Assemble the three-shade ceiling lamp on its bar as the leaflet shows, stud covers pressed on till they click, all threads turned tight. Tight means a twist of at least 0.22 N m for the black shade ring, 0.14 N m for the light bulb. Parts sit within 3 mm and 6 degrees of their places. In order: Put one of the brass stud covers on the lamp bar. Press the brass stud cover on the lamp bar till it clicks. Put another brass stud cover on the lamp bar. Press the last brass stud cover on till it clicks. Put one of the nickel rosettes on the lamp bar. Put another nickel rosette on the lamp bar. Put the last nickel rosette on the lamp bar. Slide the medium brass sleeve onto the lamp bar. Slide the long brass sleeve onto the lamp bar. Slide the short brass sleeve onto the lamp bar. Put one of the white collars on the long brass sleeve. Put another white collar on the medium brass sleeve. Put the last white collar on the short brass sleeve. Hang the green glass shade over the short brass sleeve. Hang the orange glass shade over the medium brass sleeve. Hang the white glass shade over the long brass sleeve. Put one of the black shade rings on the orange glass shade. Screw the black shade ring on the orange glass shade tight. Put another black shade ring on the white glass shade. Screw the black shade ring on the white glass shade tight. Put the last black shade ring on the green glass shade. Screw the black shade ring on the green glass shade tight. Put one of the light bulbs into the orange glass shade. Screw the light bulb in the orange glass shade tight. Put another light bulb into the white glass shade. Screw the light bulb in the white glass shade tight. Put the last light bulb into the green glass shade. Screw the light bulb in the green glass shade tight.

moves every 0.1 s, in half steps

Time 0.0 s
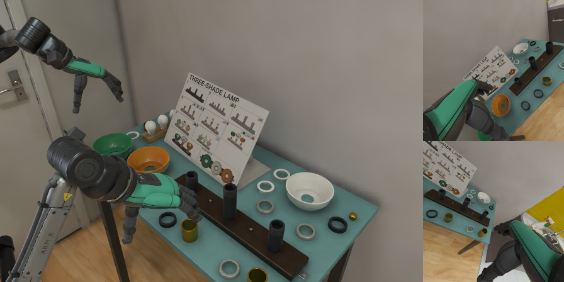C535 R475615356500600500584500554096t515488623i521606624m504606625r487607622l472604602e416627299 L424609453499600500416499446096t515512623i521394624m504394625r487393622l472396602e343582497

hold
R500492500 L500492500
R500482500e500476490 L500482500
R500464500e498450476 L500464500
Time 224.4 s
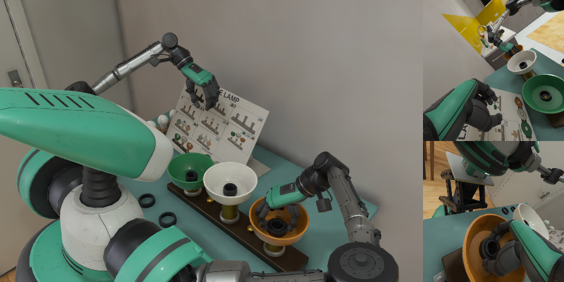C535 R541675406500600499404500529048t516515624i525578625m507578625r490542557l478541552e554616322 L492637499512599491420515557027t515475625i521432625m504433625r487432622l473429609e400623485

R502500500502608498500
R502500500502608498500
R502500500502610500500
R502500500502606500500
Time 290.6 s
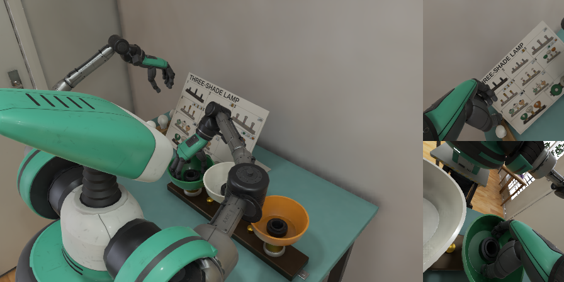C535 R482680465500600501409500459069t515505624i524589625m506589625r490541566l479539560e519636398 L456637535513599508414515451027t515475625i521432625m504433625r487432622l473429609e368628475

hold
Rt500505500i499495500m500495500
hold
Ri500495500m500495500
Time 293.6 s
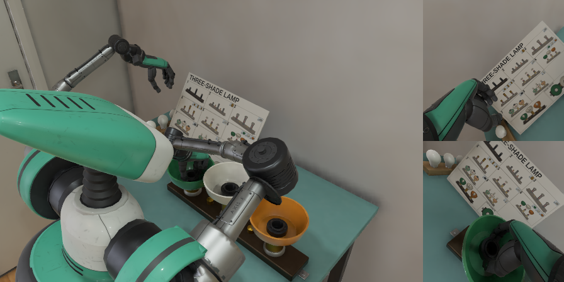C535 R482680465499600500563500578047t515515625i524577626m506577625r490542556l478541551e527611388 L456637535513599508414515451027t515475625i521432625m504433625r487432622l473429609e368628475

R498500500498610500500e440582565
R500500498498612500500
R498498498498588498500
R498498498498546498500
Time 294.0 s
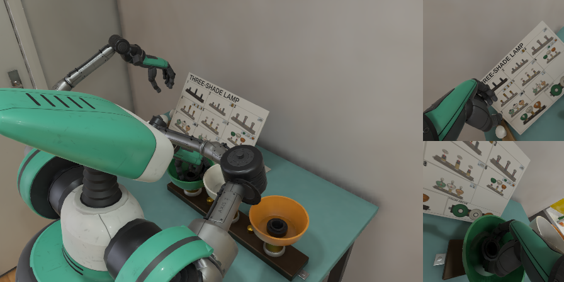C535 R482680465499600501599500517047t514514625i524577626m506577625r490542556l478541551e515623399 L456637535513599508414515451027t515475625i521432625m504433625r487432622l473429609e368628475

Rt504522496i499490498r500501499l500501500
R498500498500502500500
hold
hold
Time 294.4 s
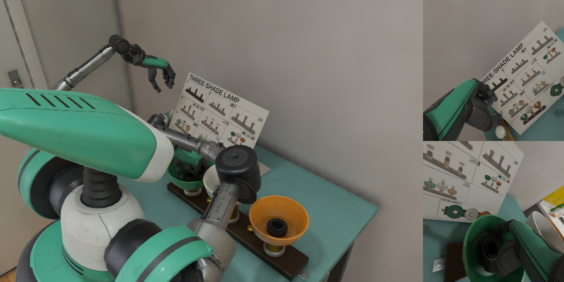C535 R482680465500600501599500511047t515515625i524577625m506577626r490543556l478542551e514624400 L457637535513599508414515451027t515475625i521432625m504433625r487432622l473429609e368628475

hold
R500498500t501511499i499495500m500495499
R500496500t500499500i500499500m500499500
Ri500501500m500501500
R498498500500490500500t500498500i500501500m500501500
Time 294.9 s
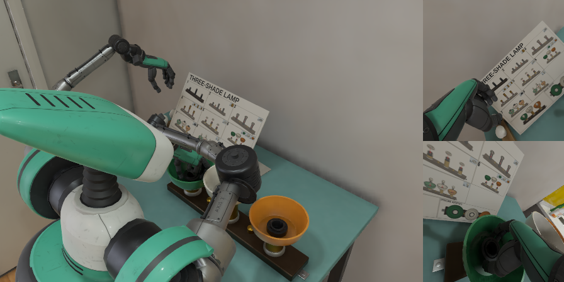C535 R482680465500600501599500511050t515513625i524578626m506578626r490543556l478542551e514624400 L456637535513599508414515451027t515475625i521432625m504433625r487432622l473429609e368628475

R498498500500456500500t500498500i500502500m500502500
R500500500498418502500t500497500i500503500m500502500
R502500498498396502500t500493500i500508500m500508500r500498504l500498503e585514451
R502500498500390502500t500493500i500508500m500509500l500499503e590538444
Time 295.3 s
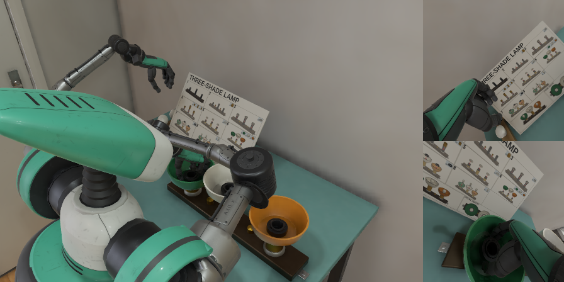C535 R482680465499600499583501555058t515510625i524583626m506582626r490543556l478542551e524623394 L456637535513599508414515451027t515475625i521432625m504433625r487432622l473429609e368628475

R502500498502390502500r500498507l500499503
R502502500500392500500t500498500l501498504
R500500500500392500500r500500504
R500500498500392502500r500500502l501499503e550520445
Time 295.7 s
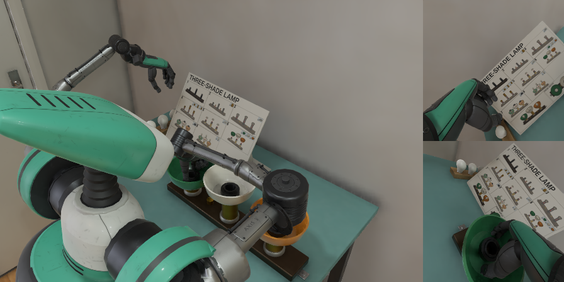C535 R482680465501600499522501598069t515505625i524588626m506589626r490541563l478539556e539629382 L456637535513599508414515451027t515475625i521432625m504433625r487432622l473429609e368628475

R502500498501394504500r500500502
R504498499501398504500r500500502l500500502
R502500502501400504500
R500500502500400502500l500500502
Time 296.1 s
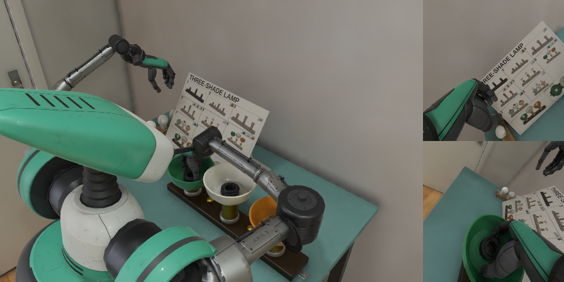C535 R482680465501600499452501588069t515505625i524588626m506589626r490541566l478539559e543635376 L456637535513599508414515451027t515475625i521432625m504433625r487432622l473429609e368628475

R500502502500398502500e480534526
R500500500500396502500
R500498500500392502500
R500500500500390502500e430508568
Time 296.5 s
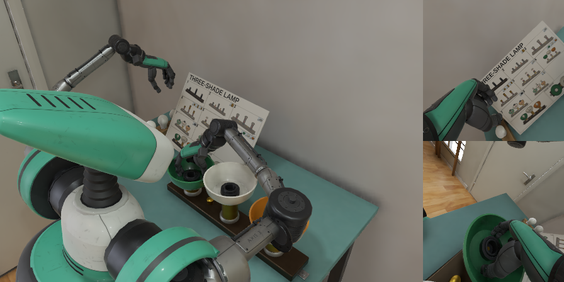C535 R483680465501600500406501534069t515505625i524588626m506589626r490541566l478539560e537641384 L456637535513599508414515451027t515475625i521432625m504433625r487432622l473429609e368628475

R498502500498390502500e417476573
R498500498498390500500e401452575
R500498498500418500500e418456558
R500496500500458498500
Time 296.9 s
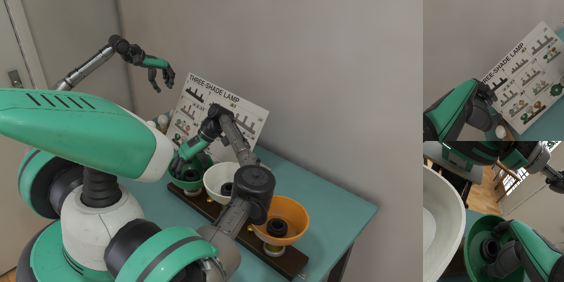C535 R482680465499600500407499464069t515505625i524588626m506589626r490541566l478539560e520635397 L456637535513599508414515451027t515475625i521432625m504433625r487432622l473429609e368628475

hold
hold
hold
hold
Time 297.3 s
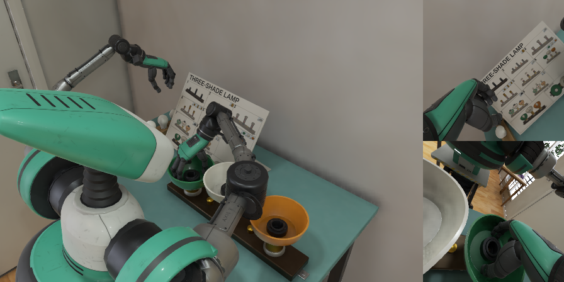C535 R483680465500600499409500459069t515505625i524588626m506589626r490541566l478539560e518634398 L457637535513599508414515451027t515475625i521432625m504433625r487432622l473429609e368628475

Rt500502500i500498500m500497500
Rt500504500i500496500m500495500
hold
Rt500504500i500496500m500495500
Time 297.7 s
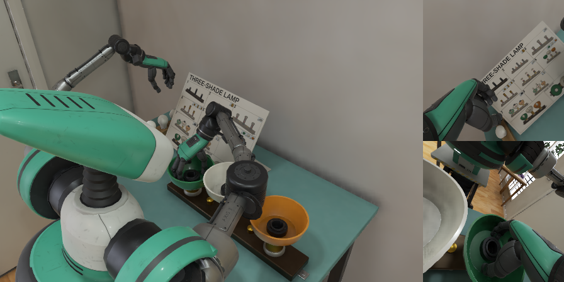C535 R483680465501600499409500459064t515507625i524586626m506586626r490541566l478539560e518634398 L456637535513599508414515451027t515475625i521432625m504433625r487432622l473429609e368628475

Rt500503500i500496500m500495500
Rt500503500i500496500m500494500
Rt500504500i500495500m500494500
Ri500495500m500499500
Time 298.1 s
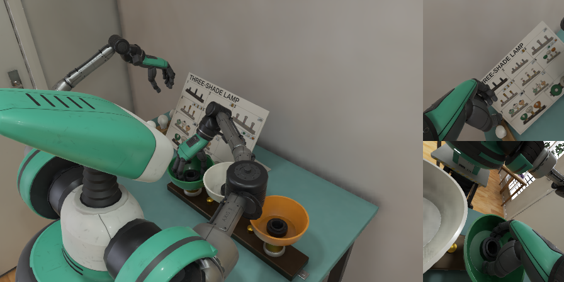C535 R482680465501600499409500459054t515511625i524580626m506580626r490541566l478539560e518634398 L456637535513599508414515451027t515475625i521432625m504433625r487432622l473429609e368628475

Rt500504500i500495500m500500499
Rt500504500i499500500
Rt500504500
Ri499496499m500496499
Rt501511499i499490499m500492499r500500498l501500498
Rt501518497i499487498m500488498r500500497
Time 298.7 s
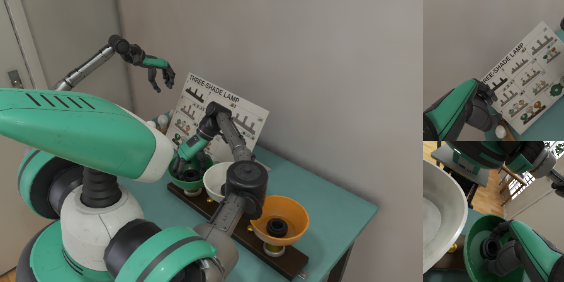C535 R482680465501600499409500459049t515515625i524579625m506580625r490541566l478539559e518634398 L456637535513599508414515451027t515475625i521432625m504433625r487432622l473429609e368628475

R502500500500510500500t501519496i499487498l501501497
R502500502502548500500t501520496i499487498m500489497r500500497
R502500502502586500500r500500497l501500497e589500441
R502500500502606500500l500500498
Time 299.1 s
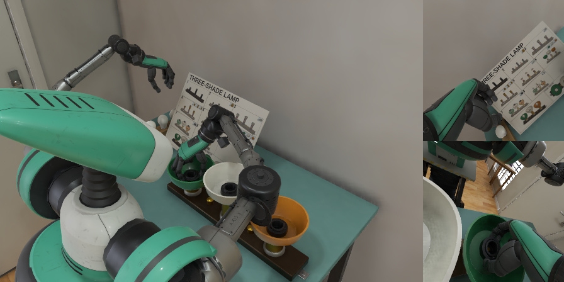C535 R482680465501600500401501488047t516516624i525578625m506578625r490541562l479540556e527634393 L456637535513599508414515451027t515475625i521432625m504433625r487432622l473429609e368628475

R502500500500610502500m500489498r500500497l500500498e583476427
R502500502500612502500l500500498
R502500502502610500500e545434442
R502500500502600500500r500501497l500501498e517408459
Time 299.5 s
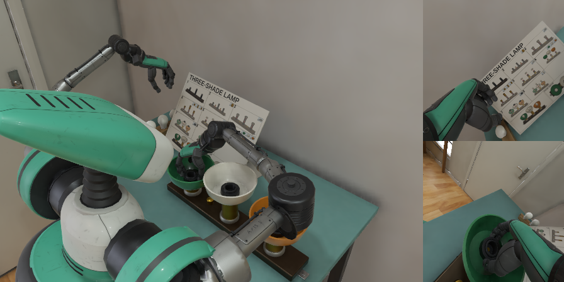C535 R482680465501600499420501560047t516516624i525578625m506578625r490540559l479540553e541626379 L456637535513599508414515451027t515475625i521432625m504433625r487432622l473429609e368628475

R502500500502590500500
R502500500500584500500e470390489
R502500500500584500500r500501499l500501499
R502502500500582500500e465448510
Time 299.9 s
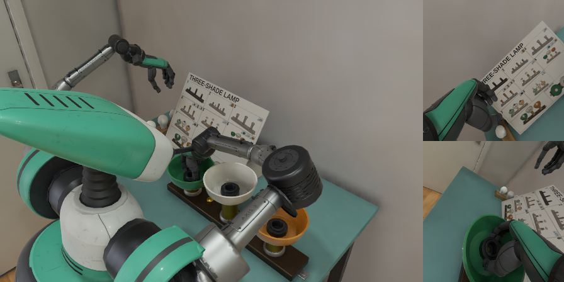C535 R482680465500600499468501595047t516516624i525578625m506578625r490542557l478541552e536606376 L456637535513599508414515451027t515475625i521432625m504433625r487432622l473429609e368627475

R500502500500590498500e481500521
R502500500500602500500
R500500500500610500500
R500500500500610498500e437502557
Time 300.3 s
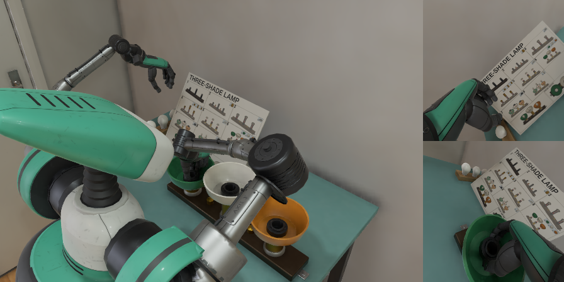C535 R482680465499600500535501594047t516515624i525577625m506578625r490542556l478542551e529604383 L457637535513599508414515451027t515475625i521432625m504433625r487432622l473429609e368628475

R498500500500610498500e448554567
R498500500500610498500e457592568
R500500500498610500500e452608565
R498500498498606500500
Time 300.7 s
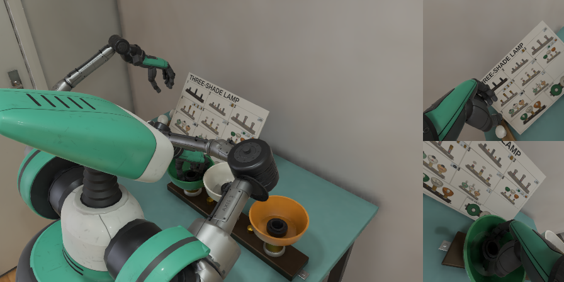C535 R482680466499600500590501543047t514515624i524577625m506577625r490542556l478542551e520619396 L457637535513599508414515451027t515475625i521432625m504433625r487432622l473429609e368628475

R497500496498576498500
hold
R498500498500506500500 L500498498
hold
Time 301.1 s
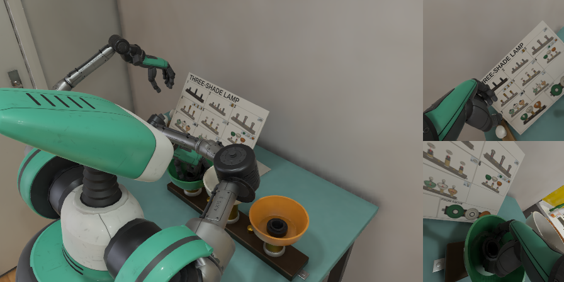C535 R482681466500600500599500510047t515515624i524577625m506578626r490542556l478542551e513624400 L456637535513599508414515451027t515475625i521432625m504433625r487432622l473429609e368628475

Rt502518497i499491499m500492498r500501499
R498498498t501508499i499496499m500497499
Rt500499500i500501500m500501500r500499500
Rr500499501
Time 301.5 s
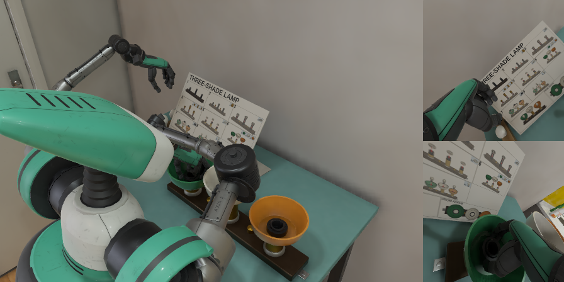C535 R482681465500600500599500511050t515514624i525579625m506580626r490542556l478542551e513624400 L456637535513599508414515451027t515475625i521432625m504433625r487432622l473429609e368628475

R498498498500496500500t500498500i500501500m500501500
R500498498500464500500t500498500i500501500m500501500
R500500500498424502500t500495500i500504500m500504500e558494470
R500500500498398502500t500491500i499509500m500509500r500499504l500499504e582514456
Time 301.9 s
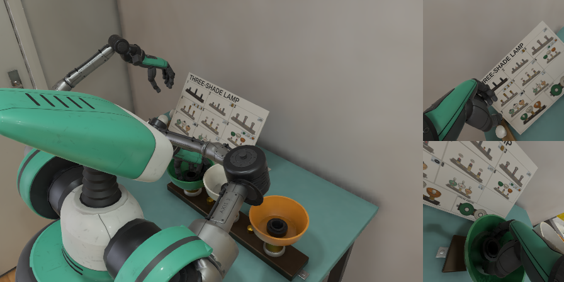C535 R482680466500600499590501543057t515510624i525582626m506583626r490542557l478541551e518623397 L456637535513599508414515451027t515475625i521432625m504433625r487432622l473429609e368628475

R502500498500392502500t500493500i499508500l500499503e590536446
R502500498502390502500m500505500r500499507l501498506
R502500500502390500500
R500498500500390500500m500499500r500500504l500500503
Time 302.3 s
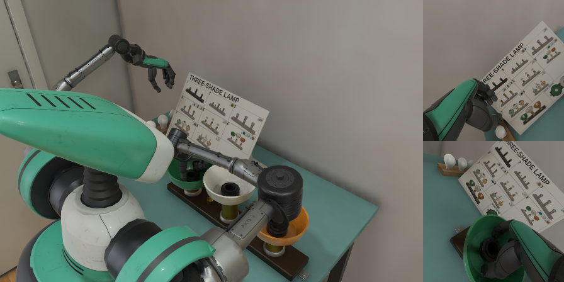C535 R482681465501600499535501594069t515505624i524589626m506589626r490540564l479539558e535628386 L456637535513599508414515451027t515475625i521432625m504433625r487432622l473429609e368628475

R500500498500392502500l500500502
R502500498501394504500r500500502e541522453
R504500499501398504500
R502498502500400502500
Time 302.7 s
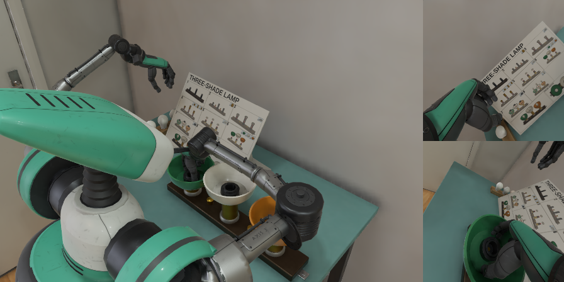C535 R482681465501600499463501593069t515505624i524589626m506589626r490540566l479539559e543632377 L456637535513599508414515451027t515475625i521432625m504433625r487432622l473429609e368628475

R502500502500402502500
R500500502500400502500e485538519
R500500500500396502500
R500500500500392502500e452524553
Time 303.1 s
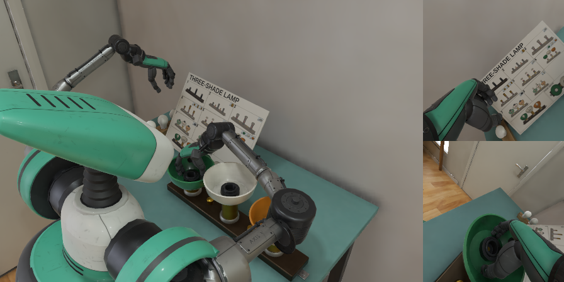C535 R482681465501600500411501546069t515505624i524589626m506588626r490540566l479539559e540639380 L456637535513599508414515451027t515475625i521432625m504433625r487432622l473429609e368628475

R500498500500390502500
R498498500498390502500e421486572
R498500500498390500500e405464575
R500498500500410500500e413460561
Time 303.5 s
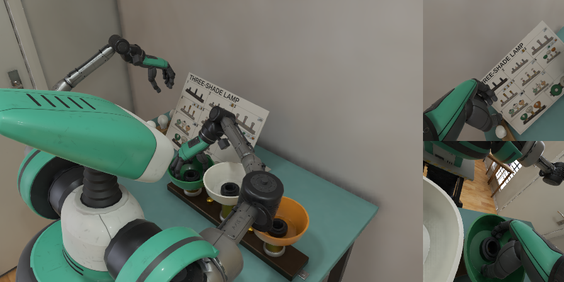C535 R482681465500600501404500472069t515505624i524589626m506588626r490540566l479539559e526638394 L456637535513599508414515451027t515475625i521432625m504433625r487432622l473429609e368628475

R500498500500450500500
R502500498
R504500497500498498500
hold
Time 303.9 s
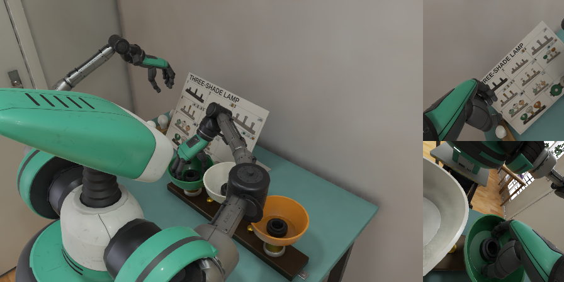C535 R482681465500600500409500459069t515505624i524589626m506588626r490540566l479539559e519635398 L456637535513599508414515451027t515475625i521432625m504433625r487432622l473429609e368628475

Rt500505500i500496500m500495500
hold
Rt500505500i500496500m500495500
Rt500504500i500496500m500495500
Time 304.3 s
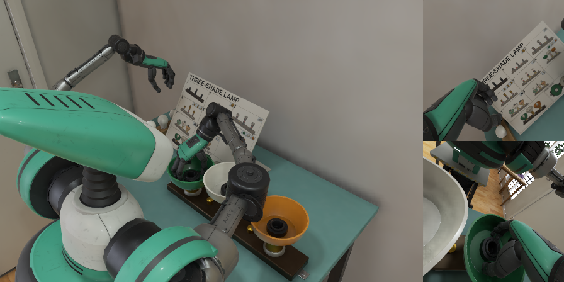C535 R482681465500600500409500459059t515510624i524585626m506583626r490540566l479539559e519635398 L456637535513599508414515451027t515475625i521432625m504433625r487432622l473429609e368628475

Rt500504500i500495500m500495500
Rt500504500i500495500m500494500
Rt500504500i500495500m500494499
Rt500504500i500495500m500499499
Rt500501500i500499500m500498499
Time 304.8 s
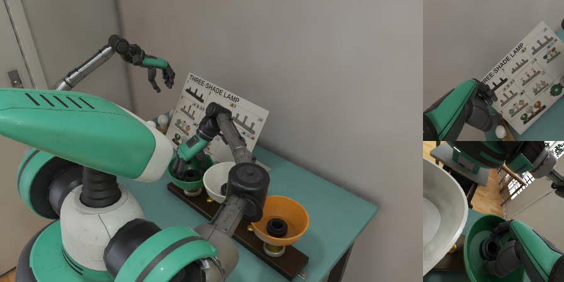C535 R482681465500600500409500459051t515513624i524579626m506579626r490540566l479539559e519635398 L456637535513599508414515451027t515475625i521432625m504433625r487432622l473429609e368628475

Rt500507500i500497500m500495499r500500499
Rt501515498i499493499m500491498r500500497l500500497
Rt501521496i499490498m500488497l501500497
R500500500500518500500r500500497
R500500500500558500500t501520496i499489498m500487497r500500497l501501498e562502461
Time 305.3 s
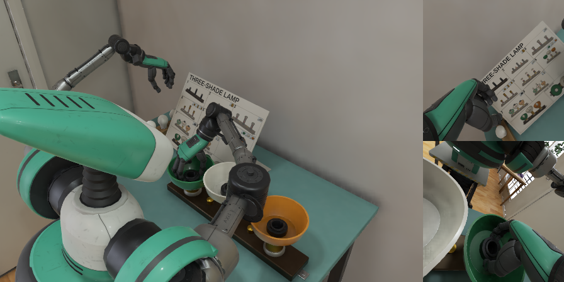C535 R482681465500600500407500463048t515515624i524578625m506578625r491540563l479539556e520636397 L456637535513599508414515451027t515475625i521432625m504433625r487432622l473429609e368628475

R500500500500594500500l500500498
R502500500500608500500r499500497l500500498e593488426
R502500500500610500500r499500497l500500498
R502500500500610500500
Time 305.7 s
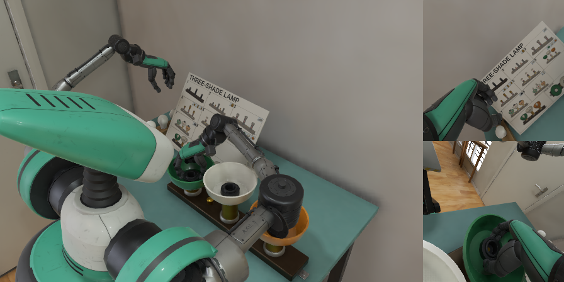C535 R482681465501600500402501522048t515515624i524578625m506578625r490540560l479540554e537633384 L456637534513599508414515451027t515475625i521432625m504433625r487432622l473429609e368628475

R502500500502606500500r500501497l500501498e540432447
R502500500502596500500e514408465
R502500500500588500500
R502500500500586500500r500501499l500501499
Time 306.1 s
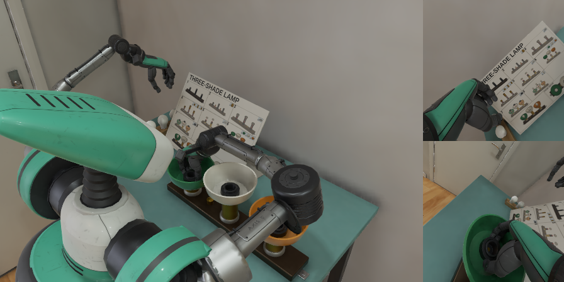C535 R482681465500600499446501584048t515515624i524578625m506578625r490541557l478541552e541618377 L456637535513599508414515451027t515475625i521432625m504433625r487432622l473429609e368628475

R502500500500584500500e475444506
R502500500500588498500e487494516
R502500500500596500500r500501499 Le500498498
R502500500500606500500e457492544
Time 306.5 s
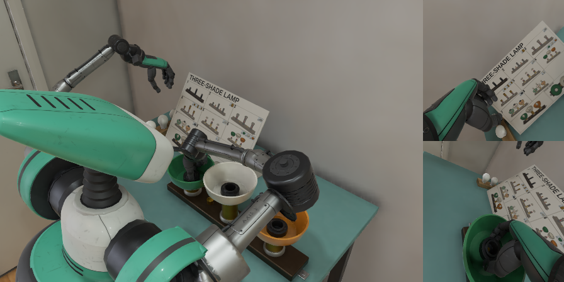C535 R482681465500600499496501600048t515515624i524578625m506578625r490542557l478542551e537612379 L456637535513599508414515451027t515475625i521432625m504433625r487432622l473429609e368628475

R500500500500610498500
R500500500500612498500e437514563
R500498500500610498500e444562566
R500498500500610500500e446588564
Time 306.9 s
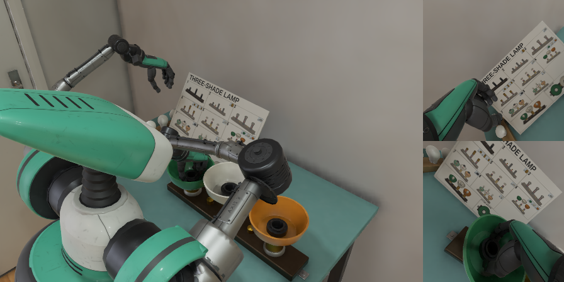C535 R482681465499600500566500575048t516515624i524577625m506577625r490542556l478542551e526615391 L456637535513599508414515451027t515475625i521432625m504433625r487432622l473429609e368628475

R500500498500610500500
R498500498500596500500i499491499m500490498r500501500
R498498498498558500500
Rt502522496
